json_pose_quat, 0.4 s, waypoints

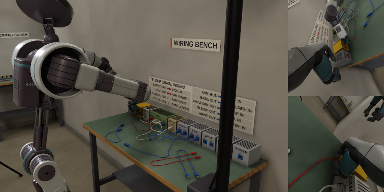R 757 348 36, 29 0 -96, 5 100 1, 0, tips 25 44 133, 27 70 135, 9 56 78. L 760 582 205, 37 10 -92, -28 96 -1, 15, tips 24 -34 133, 26 -83 135, 9 -54 93. Base. Camera -370 -1276 739, 58 77 -27, 80 -60 -2
{"right": {"position": [0.757, 0.348, 0.036], "rotation": [0.145, 0.026, 0.989, 0.002], "gripper": 0.000, "thumb": [0.025, 0.044, 0.133], "index": [0.027, 0.070, 0.135], "middle": [0.009, 0.056, 0.078]}, "left": {"position": [0.760, 0.582, 0.205], "rotation": [0.196, -0.137, 0.971, 0.025], "gripper": 0.015, "thumb": [0.024, -0.034, 0.133], "index": [0.026, -0.083, 0.135], "middle": [0.009, -0.054, 0.093]}, "base": [0.000, 0.000, 0.000]}

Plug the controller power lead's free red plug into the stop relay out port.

{"right": {"position": [0.728, 0.356, 0.029], "rotation": [0.145, -0.087, 0.985, 0.018], "thumb": [0.025, 0.050, 0.131], "index": [0.028, 0.064, 0.131]}, "left": {"gripper": 0.014, "thumb": [0.025, -0.034, 0.133], "index": [0.025, -0.084, 0.135]}}
